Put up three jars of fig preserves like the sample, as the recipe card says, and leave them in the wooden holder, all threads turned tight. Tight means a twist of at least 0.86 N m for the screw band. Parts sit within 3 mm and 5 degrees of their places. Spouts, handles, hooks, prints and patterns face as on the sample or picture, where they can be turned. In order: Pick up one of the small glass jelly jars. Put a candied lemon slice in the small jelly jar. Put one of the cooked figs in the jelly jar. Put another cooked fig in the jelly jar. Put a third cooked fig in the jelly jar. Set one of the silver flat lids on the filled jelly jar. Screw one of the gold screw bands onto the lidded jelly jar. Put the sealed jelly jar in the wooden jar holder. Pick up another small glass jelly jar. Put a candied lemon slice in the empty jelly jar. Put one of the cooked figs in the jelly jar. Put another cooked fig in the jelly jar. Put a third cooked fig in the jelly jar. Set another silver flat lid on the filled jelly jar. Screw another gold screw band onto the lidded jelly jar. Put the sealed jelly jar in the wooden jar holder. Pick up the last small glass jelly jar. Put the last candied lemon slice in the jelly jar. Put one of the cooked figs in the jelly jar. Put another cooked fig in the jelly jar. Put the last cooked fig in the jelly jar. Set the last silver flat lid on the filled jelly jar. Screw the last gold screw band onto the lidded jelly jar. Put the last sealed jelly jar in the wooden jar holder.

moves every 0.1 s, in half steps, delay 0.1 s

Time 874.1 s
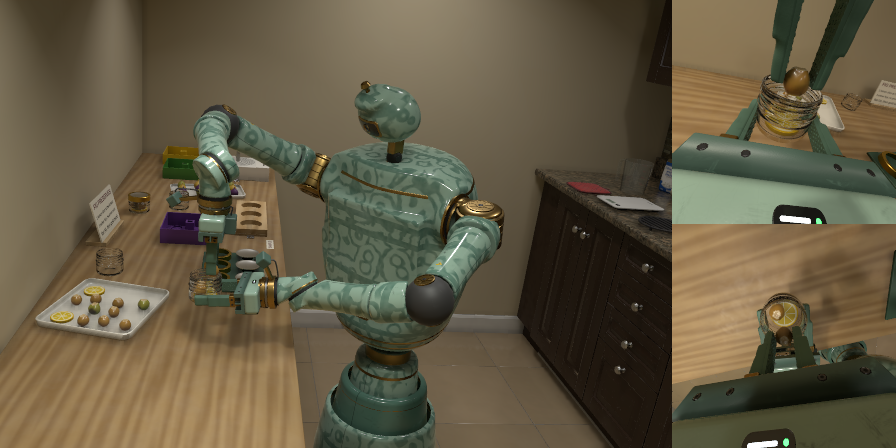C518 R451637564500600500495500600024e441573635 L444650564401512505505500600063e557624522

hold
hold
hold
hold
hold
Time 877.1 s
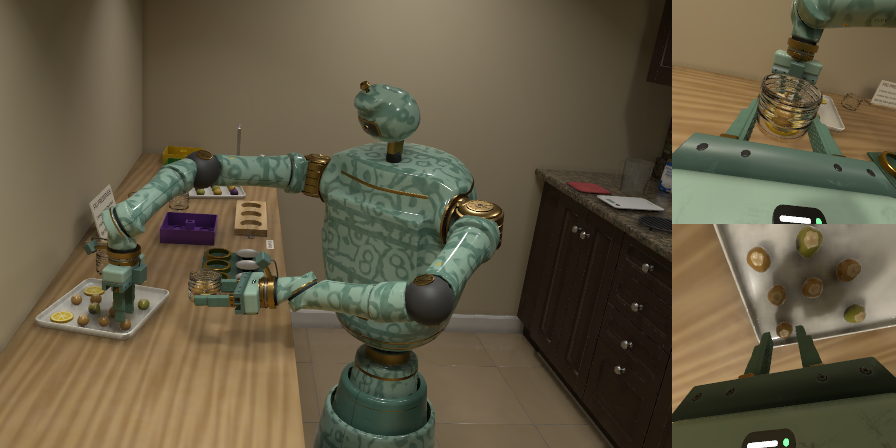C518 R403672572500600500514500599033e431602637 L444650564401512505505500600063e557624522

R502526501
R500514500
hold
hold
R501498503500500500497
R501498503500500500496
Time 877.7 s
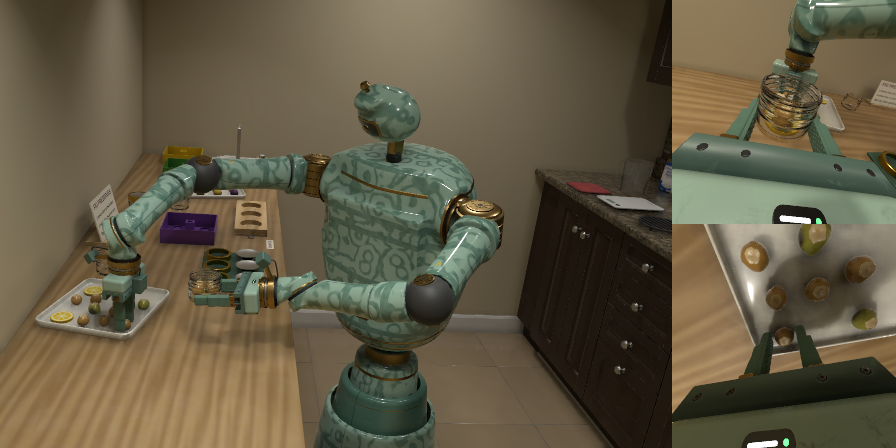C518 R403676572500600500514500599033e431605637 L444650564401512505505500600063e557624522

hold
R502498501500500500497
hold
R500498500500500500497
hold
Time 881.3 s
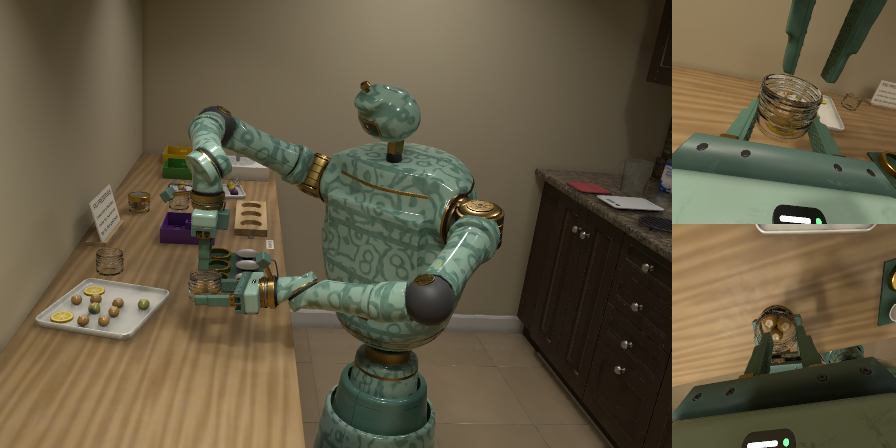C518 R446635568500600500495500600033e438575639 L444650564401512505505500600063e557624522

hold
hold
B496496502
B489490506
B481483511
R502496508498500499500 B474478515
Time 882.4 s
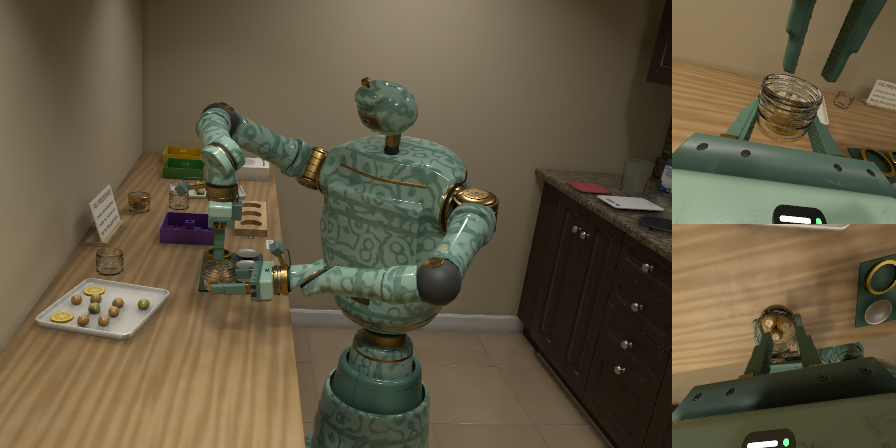C518 R452635585500600500487500599033e438575656 L450650581401512497497500600063e565624548

B467470519
B471474517
B477480513
B484486509
B492492505
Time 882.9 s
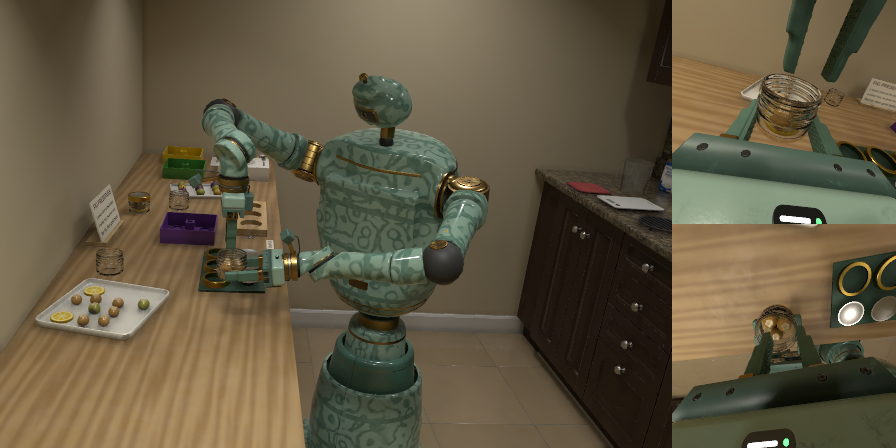C518 R455635601500600499481501598033e437575670 L454650597401512491491500600063e571624572

hold
hold
hold
hold
hold
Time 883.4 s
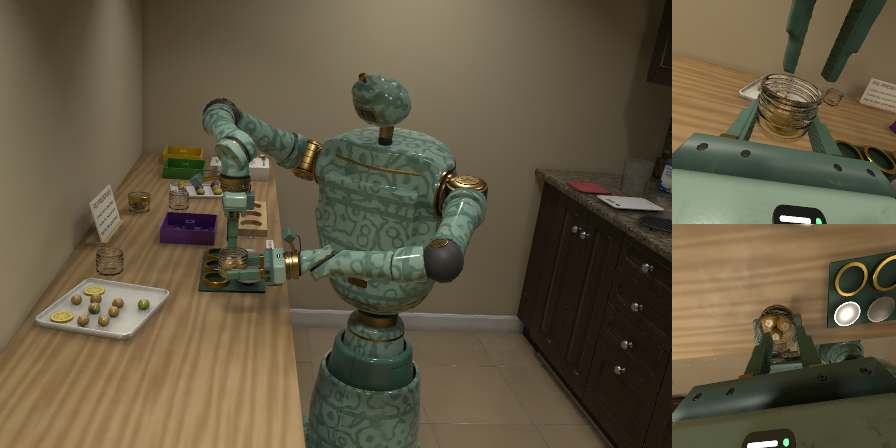C518 R456635602500600500480500598033e437575672 L454650598401512490490500599063e572624574

hold
R502498507500498500540
R506498535500492500500
R512496567500486500500
R515494589500480500500
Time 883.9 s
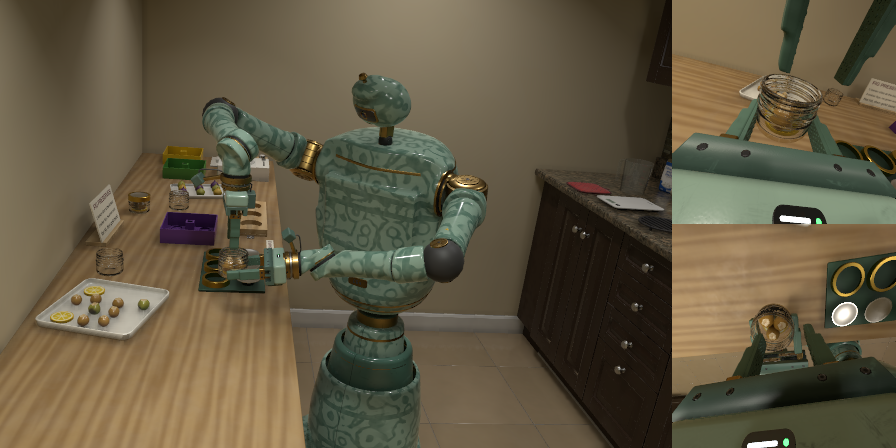C518 R456635605500600500477500597069e435575674 L454650598401512490490500599063e572624574

R516492601500476500500
R518492605503476500500
R518500602503476500500
R516532588503472500500
R512566567503470500500
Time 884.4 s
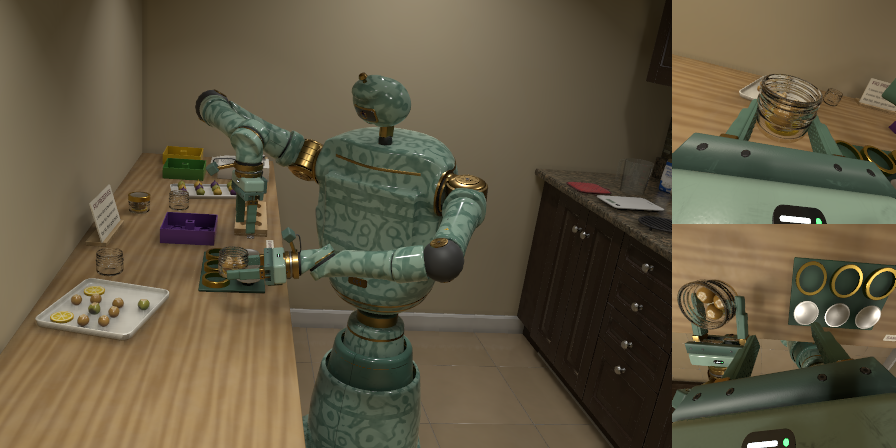C518 R461634631500600499457501590073e427574695 L454650599401512490490500599063e572624574

R509588544503472500500
R505596529500476500500
R504588521500480500500
R503568515500484500500
R502538507500490500500
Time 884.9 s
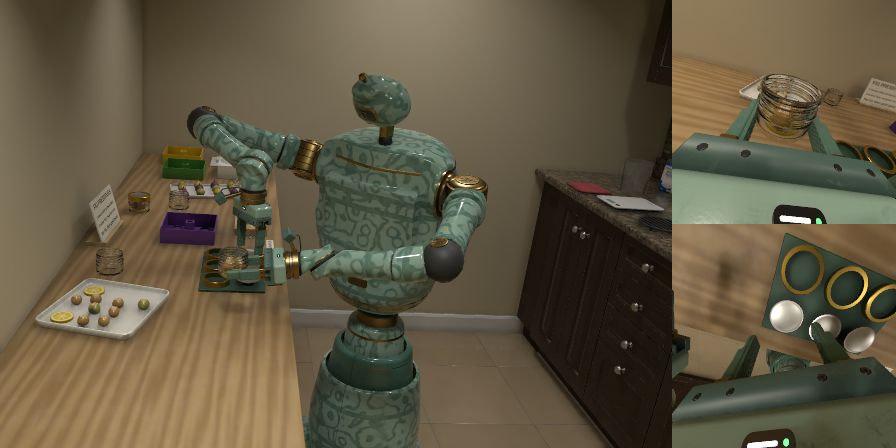C518 R463656643500600500437500577073e420587699 L454650599401512490490500599063e572624574

hold
hold
hold
R499530502
R498562503
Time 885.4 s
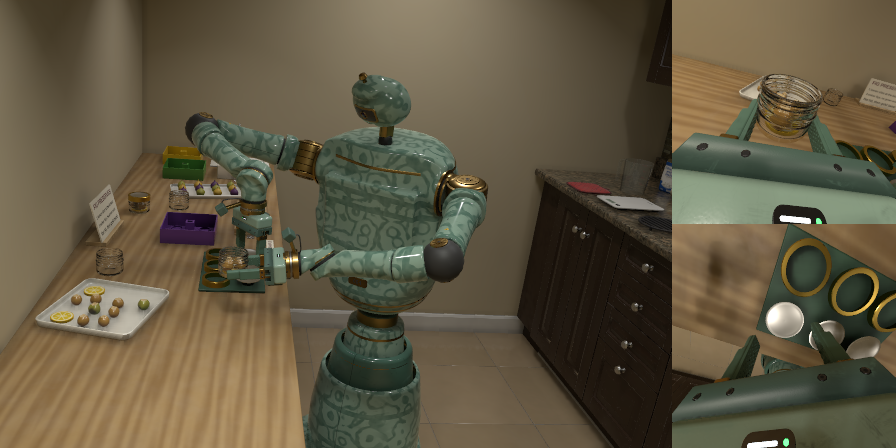C518 R463661644500600500433500575073e420590699 L454650599401512490490500599063e572624574

R499562502
R502544501500500500500
R502524501
hold
hold
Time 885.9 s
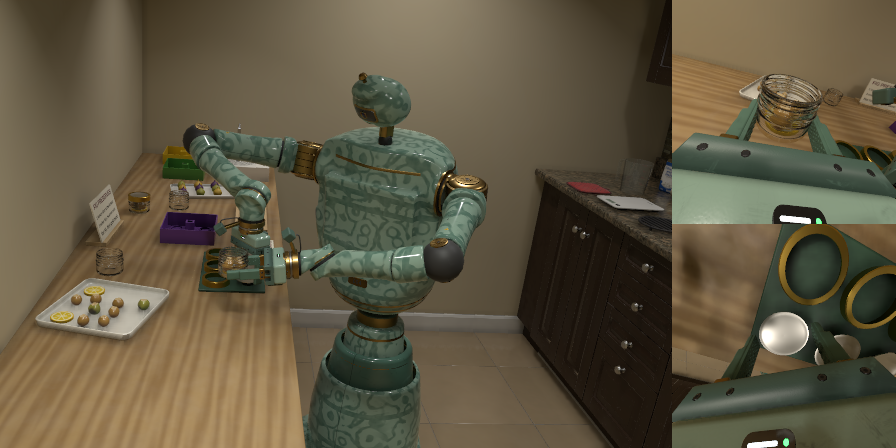C518 R462674644500600500434500575073e419598697 L454650599401512490490500599063e572624574

R502498501500500500497
hold
R502498501500500500497
hold
R502498501500500500497
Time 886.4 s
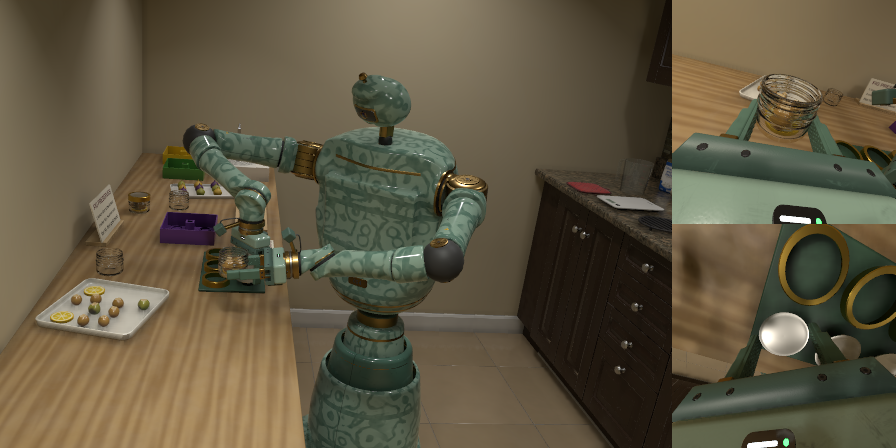C518 R462674644500600500434500575067e419598697 L454650599401512490490500599063e572624574

hold
hold
hold
R498472499
R499442494
R499418484
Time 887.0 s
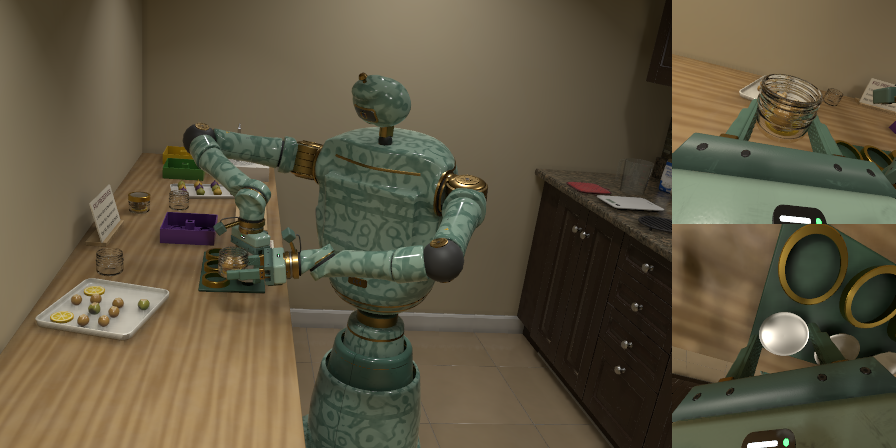C518 R462672644500600500434500575066e419597697 L454650599401512490490500599063e572624574

R499410472
R497410455
R495416444
R495420438
R494424435
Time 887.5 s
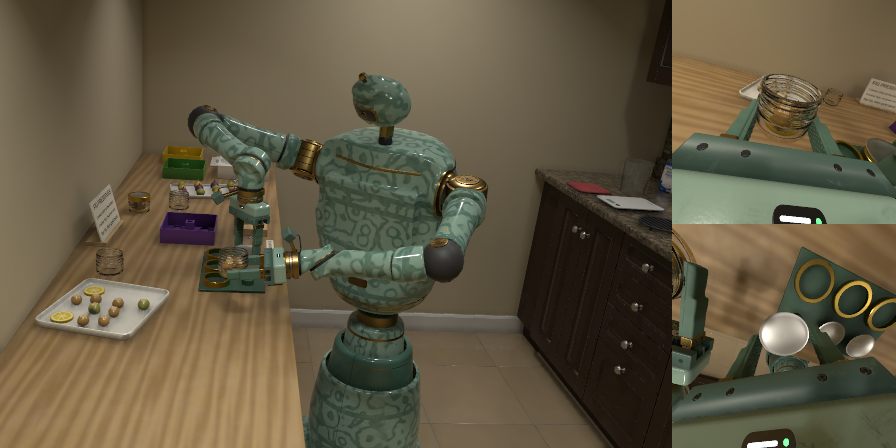C518 R461649634500600500433500575066e423583694 L454650599401512490490500599063e572624574

R492428431
R494434425
R493450417
R491468410
R490484417
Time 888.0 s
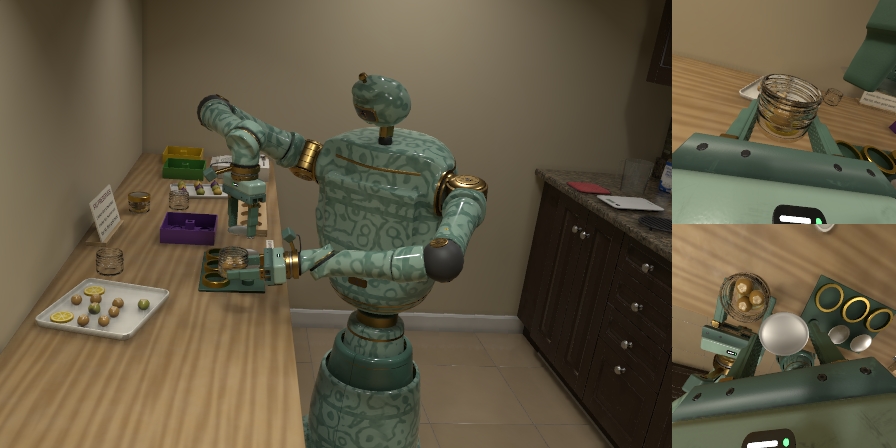C518 R459631614500600501433500575066e432574680 L454650599401512490490500599063e572624574

R494496432
R496500462
hold
hold
hold
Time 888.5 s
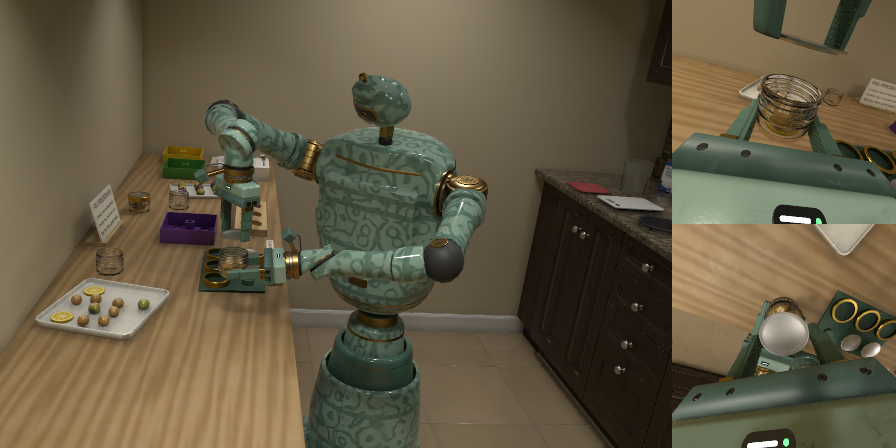C518 R458629599500600501433500575066e439575668 L454650599401512490490500599063e572624574

R500528500
R500552500
R499548502
R500532503
R503516502
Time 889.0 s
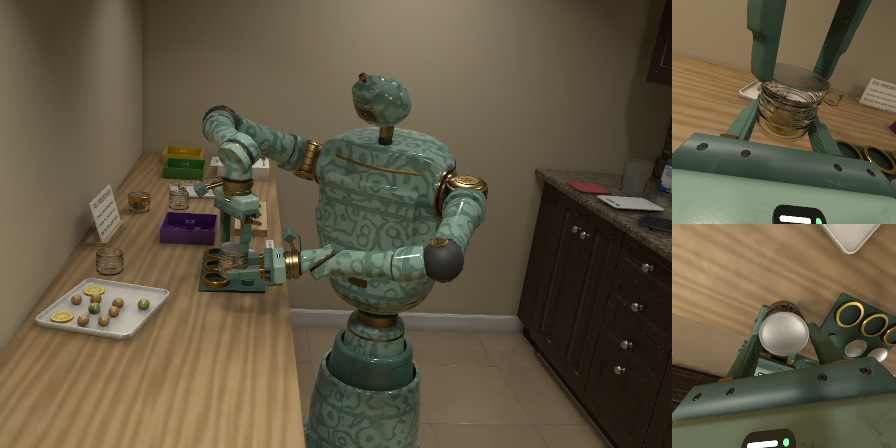C518 R457637599500600500433500575066e437580668 L454650599401512490490500599063e572624574

R502504501500500500508
hold
hold
hold
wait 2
R497484510500492500506
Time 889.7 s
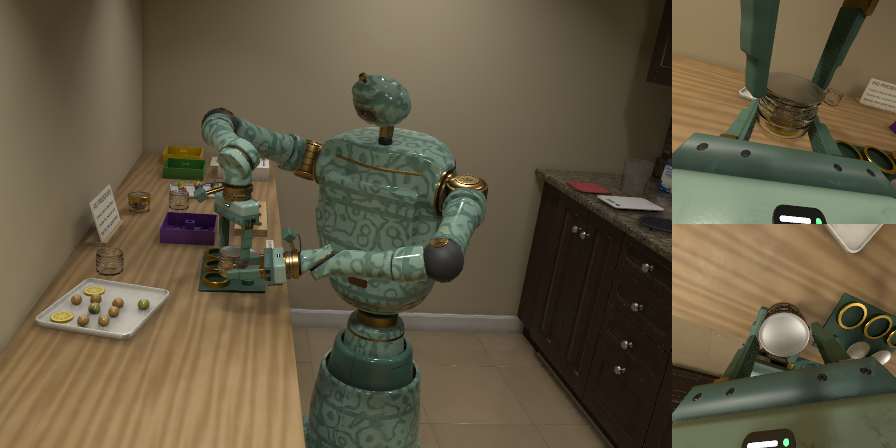C518 R458639599500600500433500575074e436581668 L454650599401512490490500599063e572624574

R493470522500484500500
R488476536500474500500
R485490546500466500500
R482496549500464500500
R482496549500464500500
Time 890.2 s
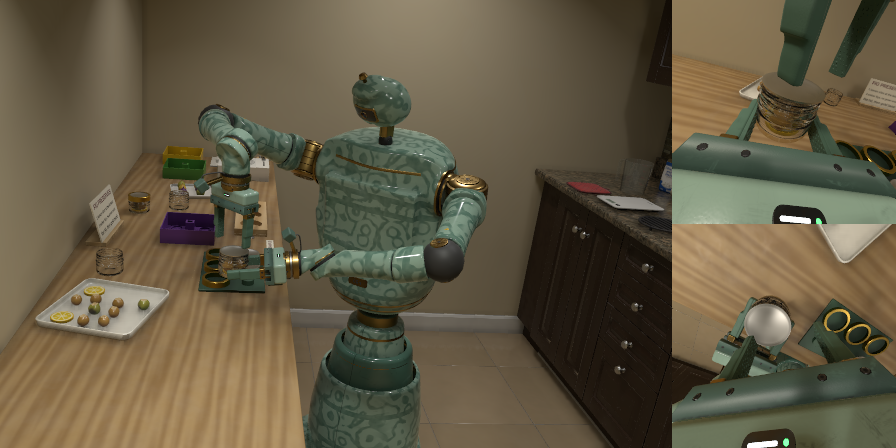C518 R455635606500600500421500561080e432580675 L454650599401512490490500599063e572624574

R481498551500462500500
R482498549503462500500
R482498549503462500500
R484496548500464500500
R484496548500462500500
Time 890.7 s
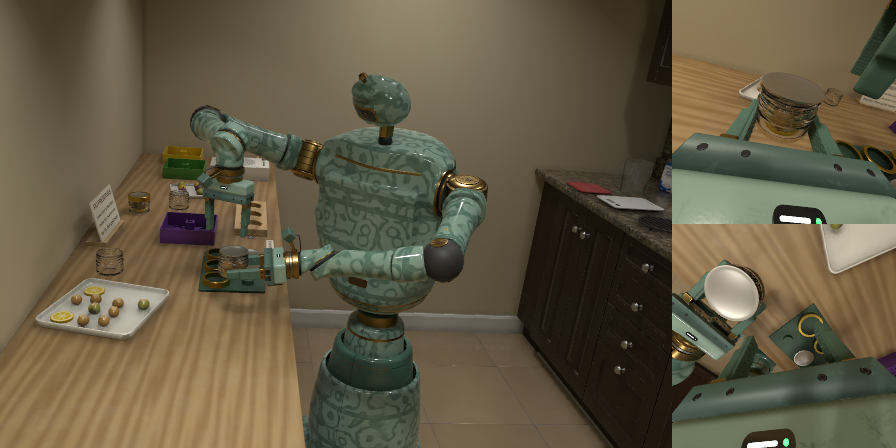C518 R450634620500600500404500529080e425583687 L454650599401512490490500599063e572624574

R485498549502462501500
R486504545503464500500
R487510540501464498500
R489516534500462500500
R490522530502462501500
